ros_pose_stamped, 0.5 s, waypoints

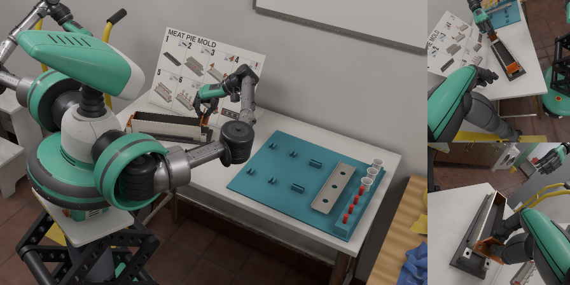R 489 70 104, -12 18 -98, -63 74 22, 0, tips 15 38 124, 24 53 125, 7 53 125, -10 43 56, -22 42 51. L 245 461 229, -19 -15 -97, -62 78 0, 96, tips 15 12 123, 21 -106 124, 4 -106 125, -13 -107 122, -28 -104 102. Base. Camera -377 -1020 1105, 50 59 -63, 77 -63 2
right_pose: {position: {x: 0.4887, y: 0.0704, z: 0.1042}, orientation: {x: 0.343, y: -0.933, z: -0.108, w: 0.027}}
right_gripper: {position: 0.0001}
right_thumb: {thumb_x: 0.0148, thumb_y: 0.0379, thumb_z: 0.1243}
right_index: {index_x: 0.0239, index_y: 0.0529, index_z: 0.1252}
right_middle: {middle_x: 0.0068, middle_y: 0.0533, middle_z: 0.1248}
right_ring: {ring_x: -0.0099, ring_y: 0.0429, ring_z: 0.0561}
right_little: {little_x: -0.0218, little_y: 0.0417, little_z: 0.0510}
left_pose: {position: {x: 0.2451, y: 0.4614, z: 0.2286}, orientation: {x: 0.327, y: -0.937, z: 0.040, w: 0.116}}
left_gripper: {position: 0.0960}
left_thumb: {thumb_x: 0.0151, thumb_y: 0.0120, thumb_z: 0.1231}
left_index: {index_x: 0.0211, index_y: -0.1057, index_z: 0.1242}
left_middle: {middle_x: 0.0040, middle_y: -0.1062, middle_z: 0.1253}
left_ring: {ring_x: -0.0125, ring_y: -0.1069, ring_z: 0.1216}
left_little: {little_x: -0.0281, little_y: -0.1044, little_z: 0.1022}
base: {forward: 0.0000, left: 0.0000, turn_left: 0.000}

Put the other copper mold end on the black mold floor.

right_pose: {position: {x: 0.4869, y: 0.0715, z: 0.0791}, orientation: {x: 0.339, y: -0.937, z: -0.084, w: 0.010}}
right_gripper: {position: 0.0000}
right_thumb: {thumb_x: 0.0167, thumb_y: 0.0521, thumb_z: 0.1189}
right_index: {index_x: 0.0217, index_y: 0.0458, index_z: 0.1227}
right_middle: {middle_x: 0.0057, middle_y: 0.0470, middle_z: 0.1217}
right_ring: {ring_x: -0.0100, ring_y: 0.0427, ring_z: 0.0560}
right_little: {little_x: -0.0213, little_y: 0.0413, little_z: 0.0513}
left_pose: {position: {x: 0.2450, y: 0.4608, z: 0.2287}, orientation: {x: 0.330, y: -0.936, z: 0.040, w: 0.115}}
base: {forward: 0.0003, left: 0.0003, turn_left: -0.001}
